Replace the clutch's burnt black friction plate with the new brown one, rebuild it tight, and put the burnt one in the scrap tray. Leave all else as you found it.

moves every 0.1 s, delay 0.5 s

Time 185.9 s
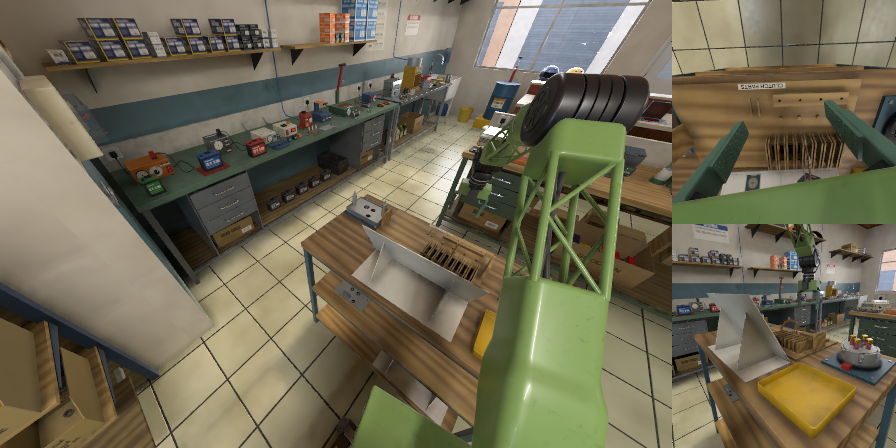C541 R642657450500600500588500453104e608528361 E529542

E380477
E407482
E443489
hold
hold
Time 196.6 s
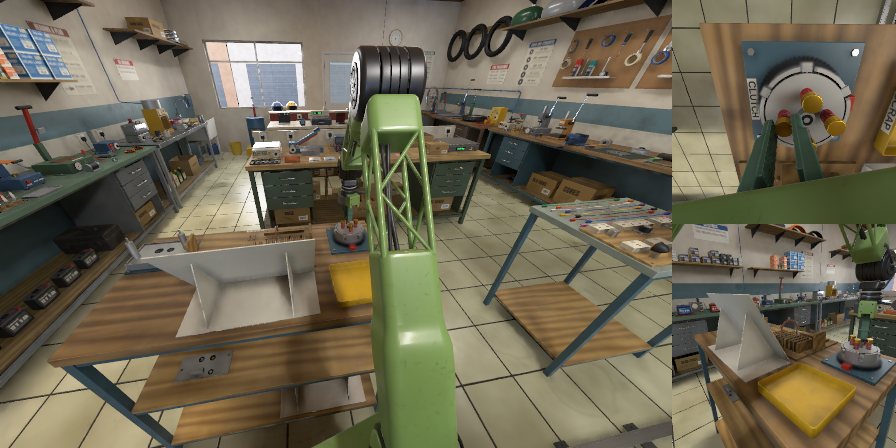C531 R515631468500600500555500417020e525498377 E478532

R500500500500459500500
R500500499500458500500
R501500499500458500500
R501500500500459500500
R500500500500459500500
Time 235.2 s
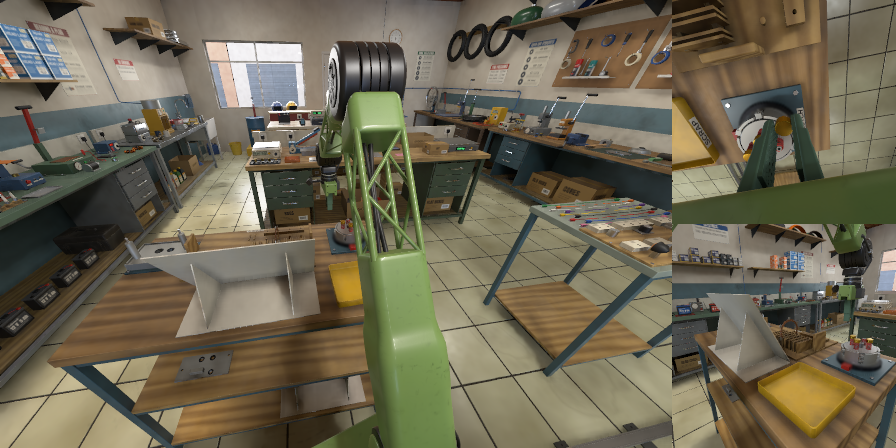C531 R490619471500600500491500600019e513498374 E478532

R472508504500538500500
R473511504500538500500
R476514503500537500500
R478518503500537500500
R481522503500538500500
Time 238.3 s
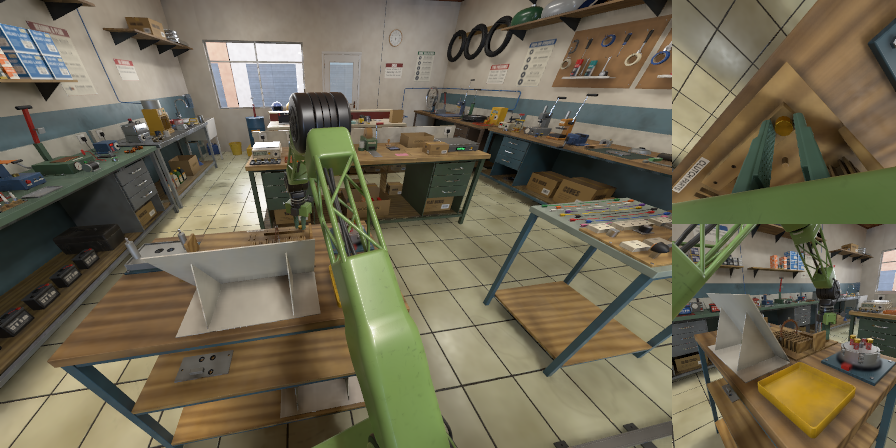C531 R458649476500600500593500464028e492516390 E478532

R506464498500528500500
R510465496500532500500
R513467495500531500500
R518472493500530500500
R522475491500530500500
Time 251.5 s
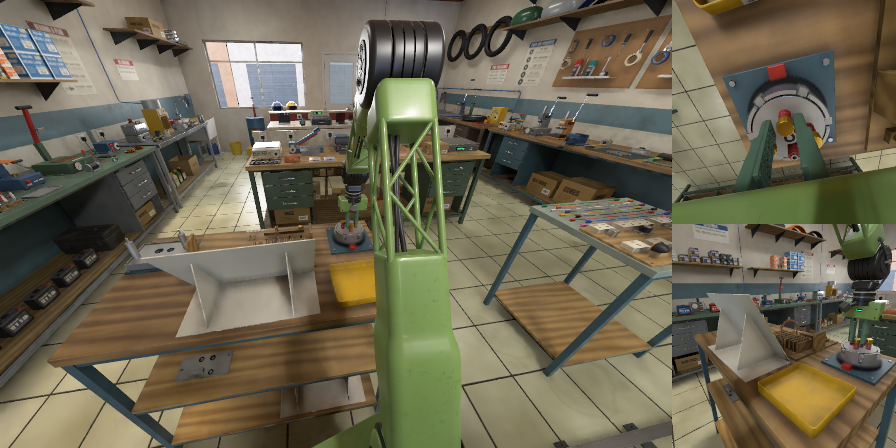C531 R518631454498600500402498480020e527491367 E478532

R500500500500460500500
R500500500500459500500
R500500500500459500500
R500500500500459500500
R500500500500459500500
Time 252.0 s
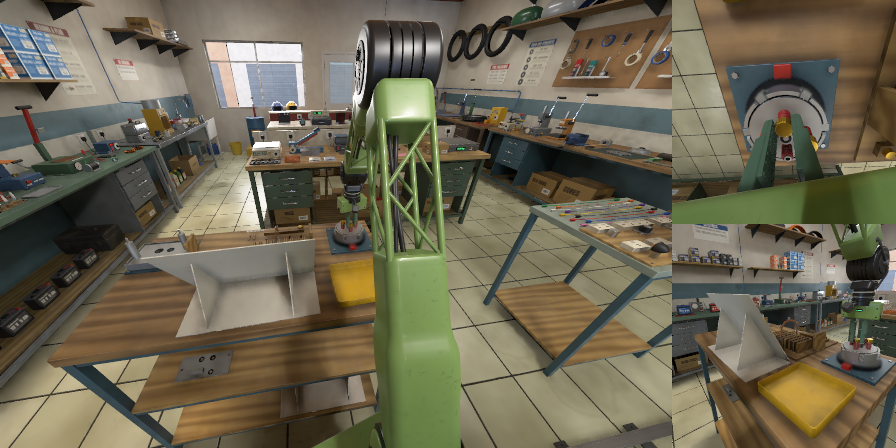C531 R517631454500600500413500451020e526491367 E478532

R499500500500459500500
R499500500500459500500
R500500500500459500500
R500500500500459500500
R500500500500459500500
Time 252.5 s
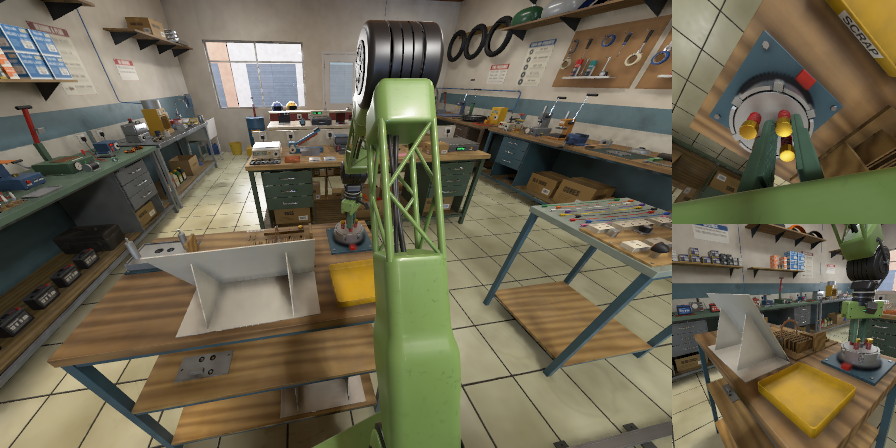C531 R517631454500600500472500404020e526491367 E478532

R500500500500458500500
R500500500500458500500
R500500500500459500500
R500500499500459500500
R500500499500459500500
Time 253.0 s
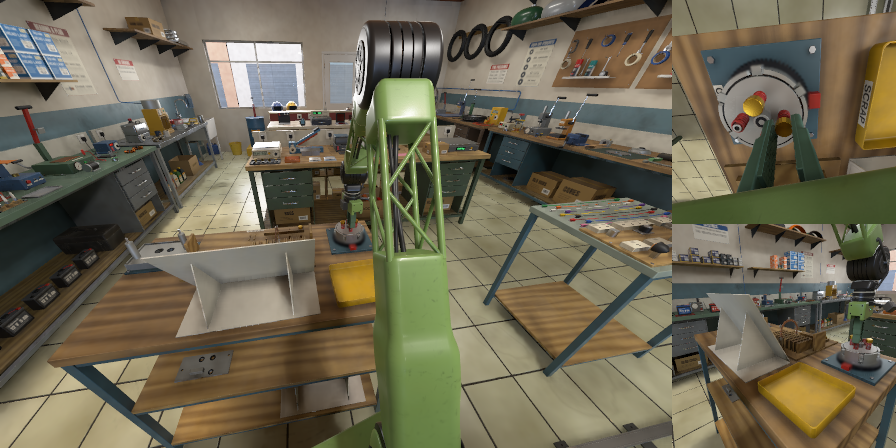C531 R517631454500600500547500412020e526492367 E478532

R500500499500459500500
R500500499499459500500
R500500499499459500500
R500500499500459500500
R500500499500459500500
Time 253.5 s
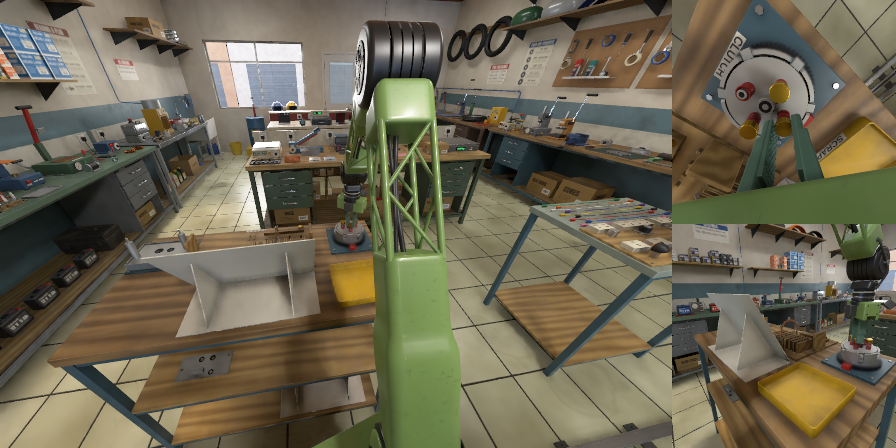C532 R517631454500600500595500470019e526492367 E478532

R500500499500459500500
R500500499500458500500
R501500499500458500500
R501500499499459500500
R501500500499459500500
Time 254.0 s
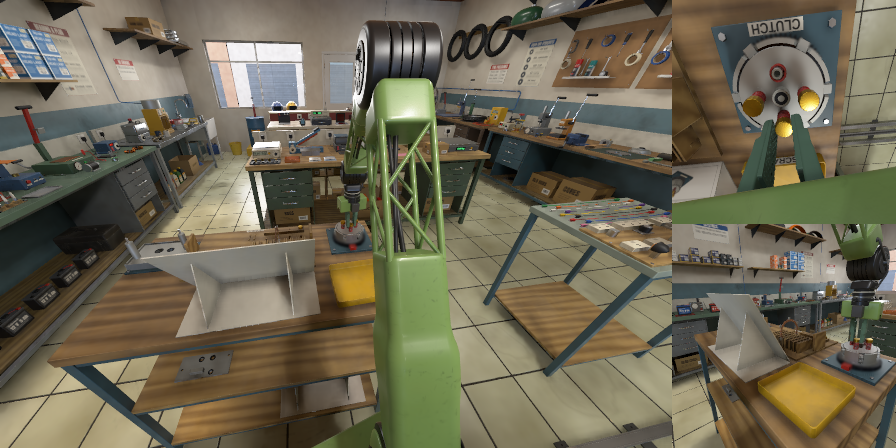C531 R517631454500600500589500545019e526492367 E478532

R500500500500459500500
R500500500500459500500
R500500500500459500500
R500500500500459500500
R500500500500459500500
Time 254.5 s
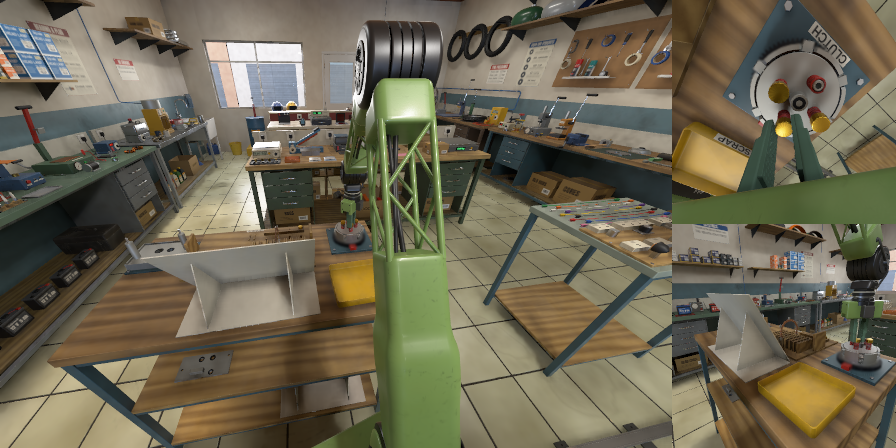C532 R517631454500600500531500595019e526492367 E478532

R500500500500459500500
R500500500500459500500
R500500500500459500500
R500500500500459500500
R500500500500460500500
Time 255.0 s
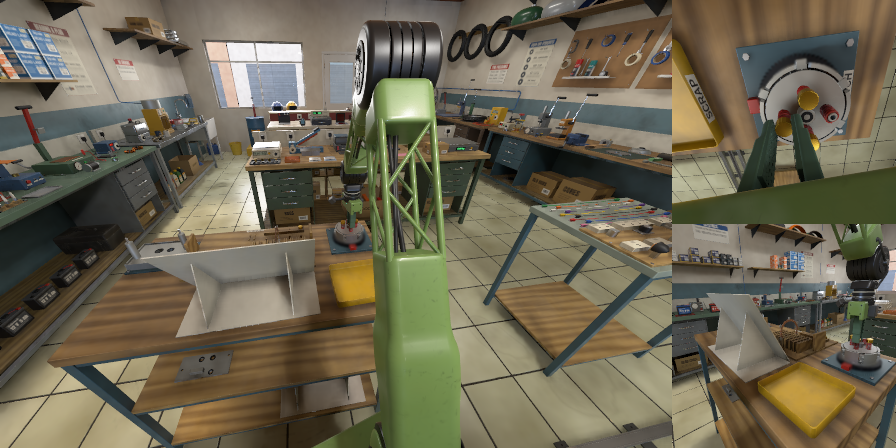C531 R517631454500600500449500586019e526492367 E478532

R500500500500474500500
hold
hold
R500500500500500500500
R500500500500500500510
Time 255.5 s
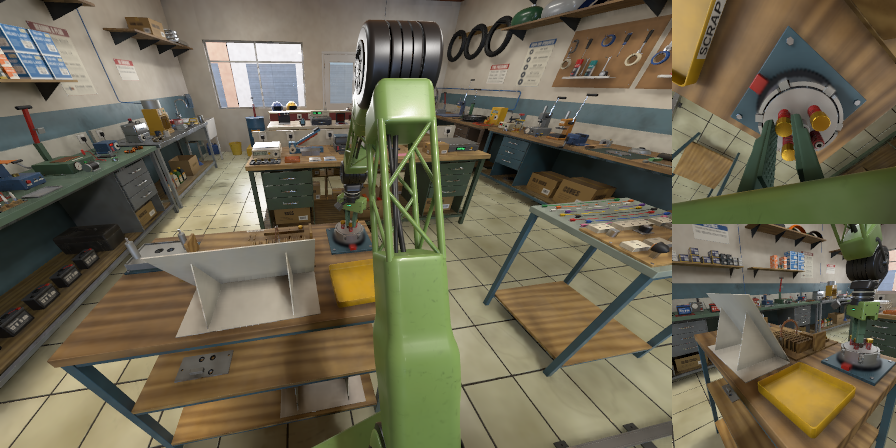C531 R517631454500600500406500534019e526491367 E478532

R500500500500500500509
hold
hold
R500500500500502500500
R500500500500515500500
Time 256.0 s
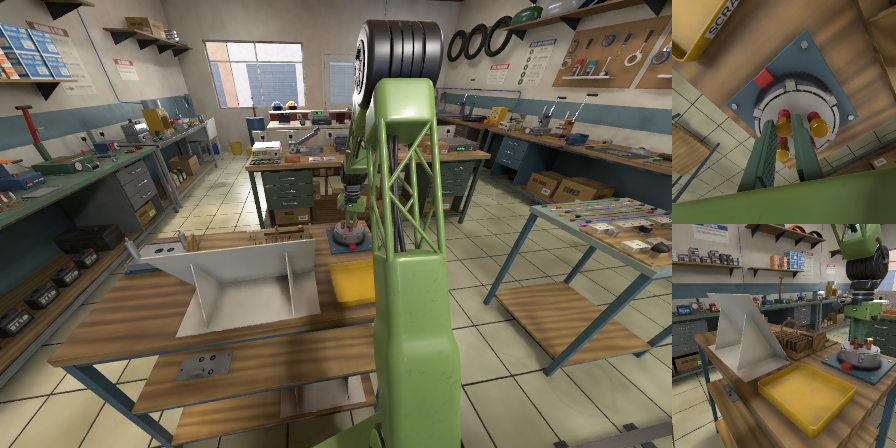C531 R517631454500600500403500526022e526491367 E478532

R500500500500531500500
R500500500500540500500
R500500500500541500500
R500500500500541500500
R500500500500541500500
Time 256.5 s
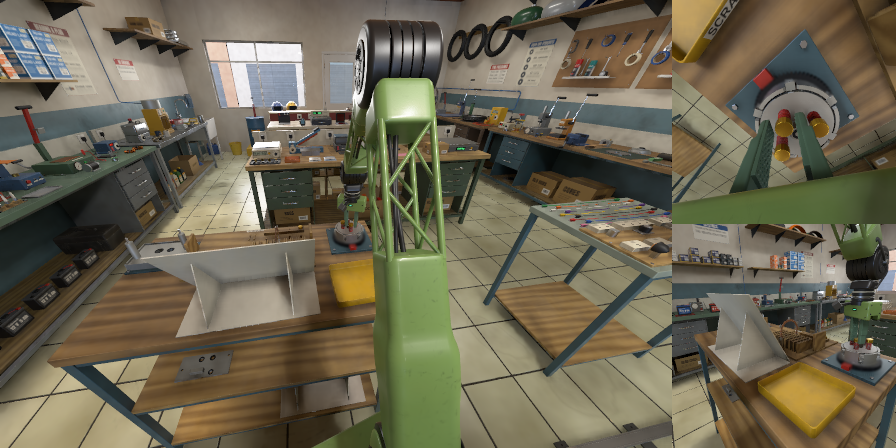C531 R517631454500600500406500535028e526491367 E478532

R500500500500541500500
R500500500500541500500
R500500500500541500500
R500500500500541500500
R500500500500541500500
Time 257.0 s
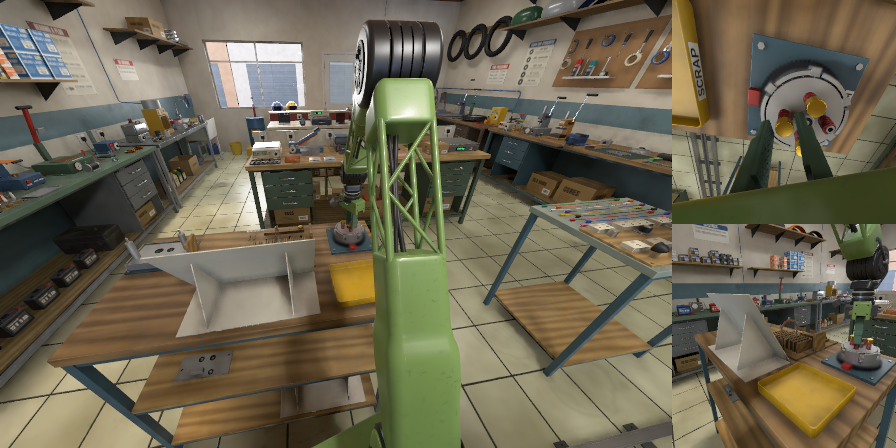C531 R517631454500600500456500590028e526491367 E478532

R500500500500541500500
R500500500500541500500
R500500500500541500500
R500500500500542500500
R500500500500542500500
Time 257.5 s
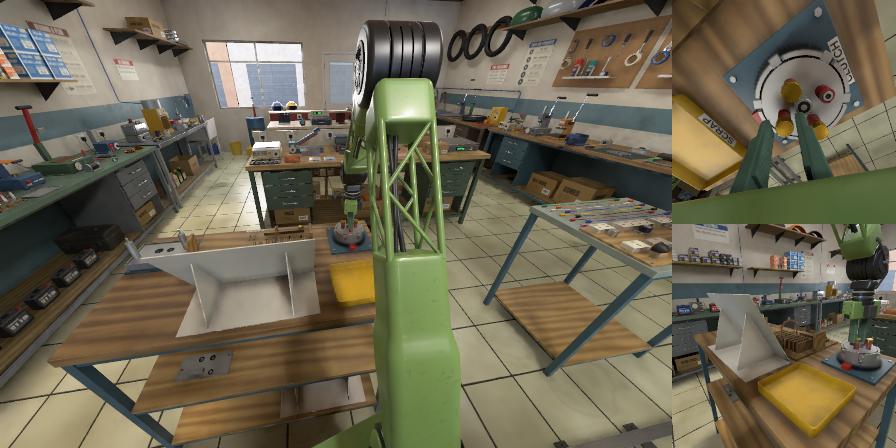C531 R517631454500600500532500595028e526491367 E478532

R500500500500541500500
R500500500500541500500
R500500500500541500500
R500500500500541500500
R500500500500541500500
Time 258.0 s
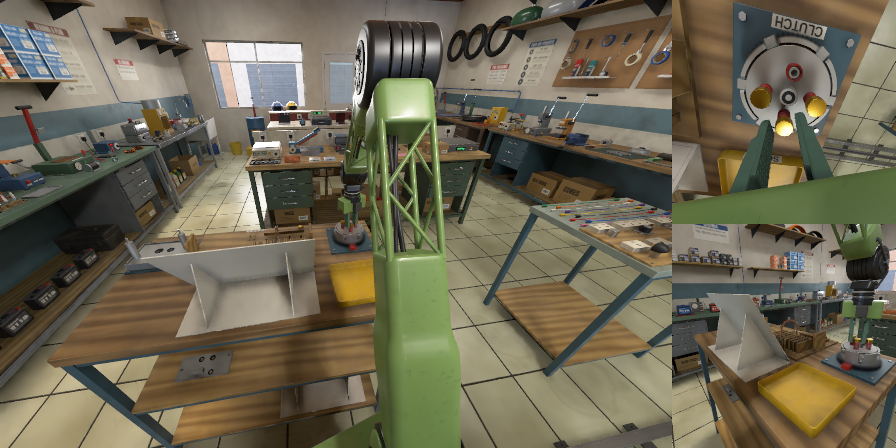C531 R517631454500600500589500545028e526492367 E478532

R500500500500541500500
R500500500500541500500
R499500500500541500500
R499500500500541500500
R500500500500541500500
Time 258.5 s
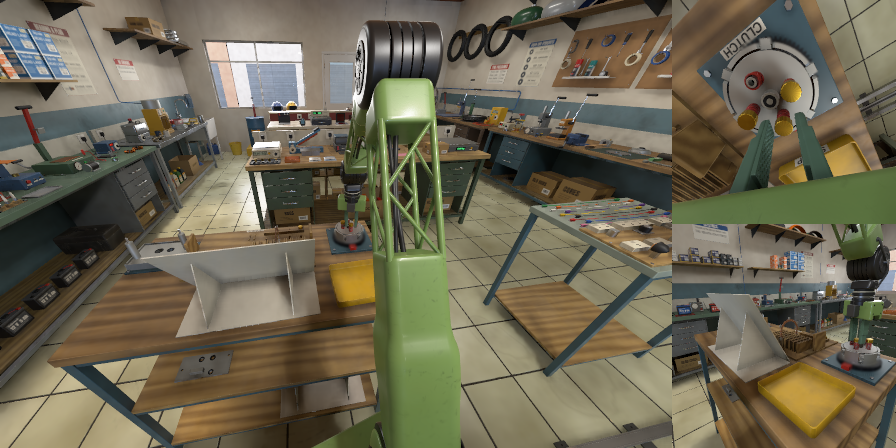C531 R517631454500600500595500469028e526492367 E478532

R501500500501541500500
R500500500501541500500
R500500500500541500500
R500500500499541500500
R500500500500541500500
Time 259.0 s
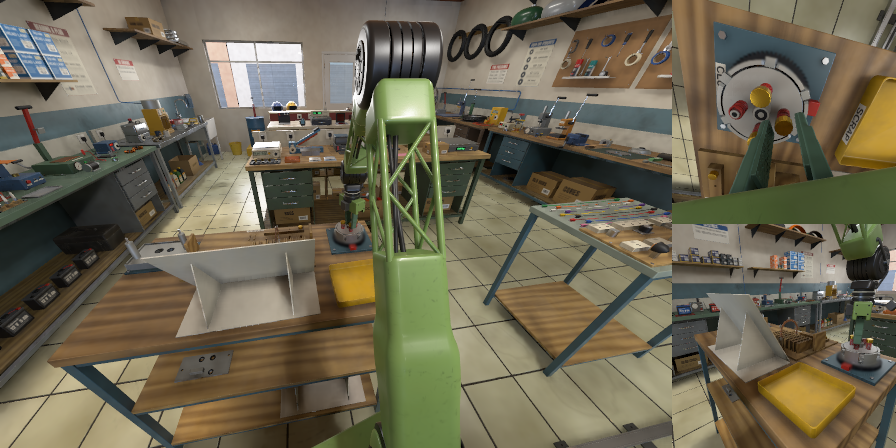C531 R517631454500600500547500411028e526492367 E478532

R500500500500541500500
R500500500500541500500
R500500500500541500500
R500500500500541500500
R500500500500541500500
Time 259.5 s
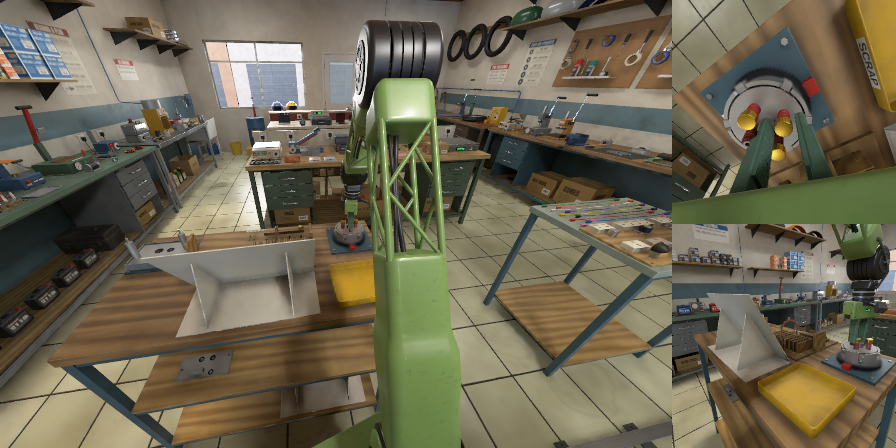C532 R517631454500600500471500404028e526491367 E478532

R500500500500541500500
R501500500500532502500
R501500500500516502500
hold
hold
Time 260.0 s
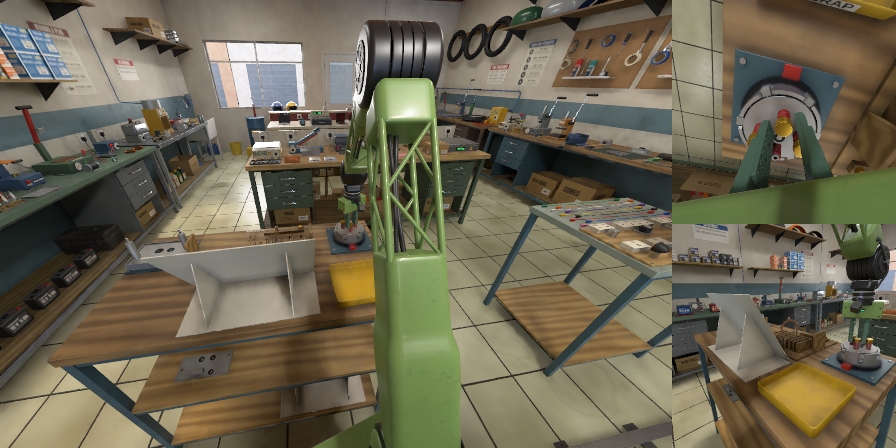C532 R517631454500600500412500452028e526491367 E478532

hold
hold
R500500500500500500472
hold
hold
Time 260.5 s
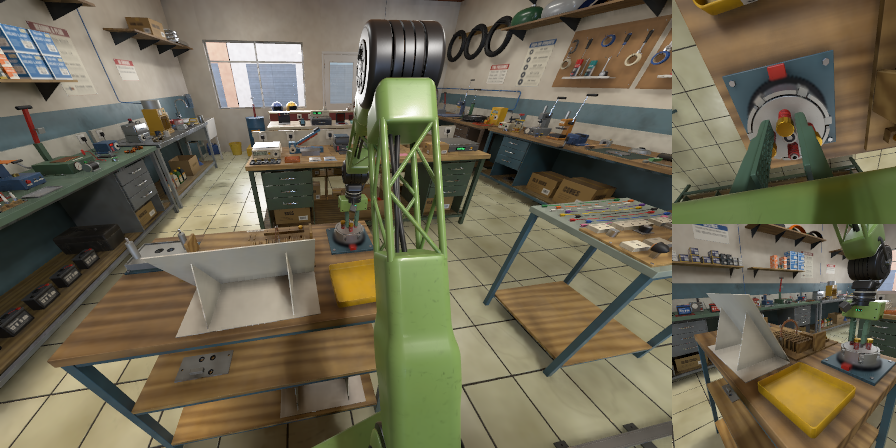C532 R518631454498600500402498479028e527491367 E478532

hold
R500500500500498500500
R499500500500486498500
R499500500500470498500
R499499500500461499500
R500500500500459500500
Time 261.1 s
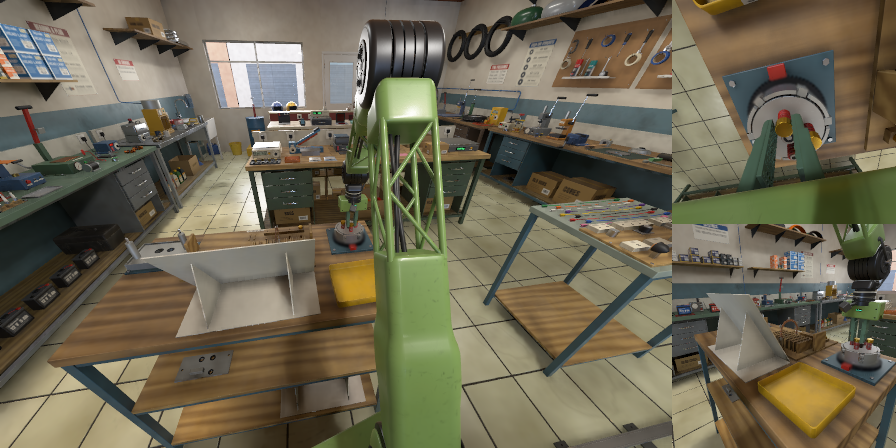C531 R518631454498600500402498479020e527491367 E478532

R500500500500459500500
R500500500500459500500
R500500500500460500500
R500500500500460500500
R499499500500460500500
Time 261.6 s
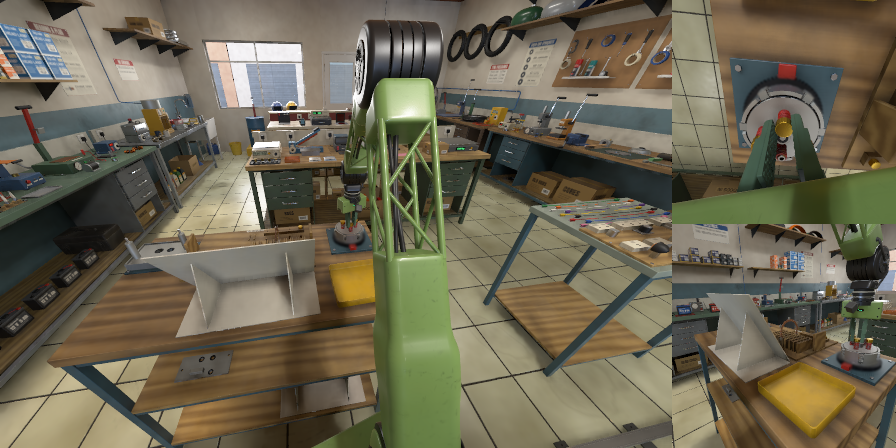C532 R517631454500600500421500439020e526491367 E478532

R499499500500459500500
R500500500500459500500
R500500500500459500500
R500499500500459500500
R500499500500459500500
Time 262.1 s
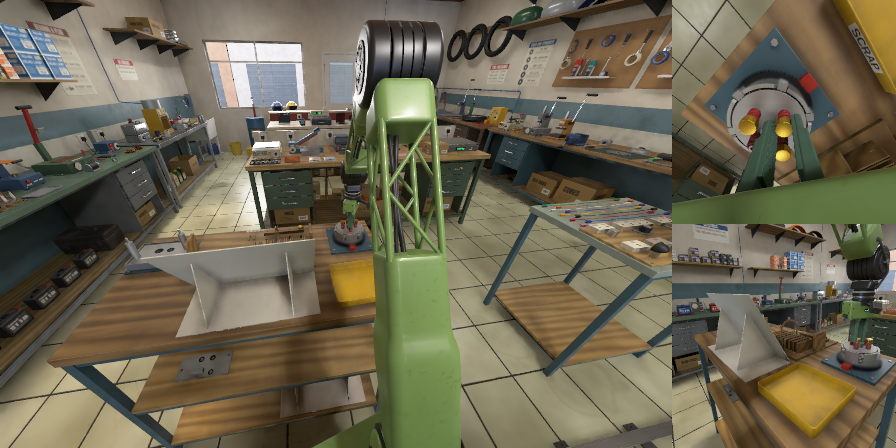C532 R517631454500600500486500401020e526491367 E478532

R500499500500459500500
R500499500500459500500
R500499499500458500500
R500499499500458500500
R500499499500459500500
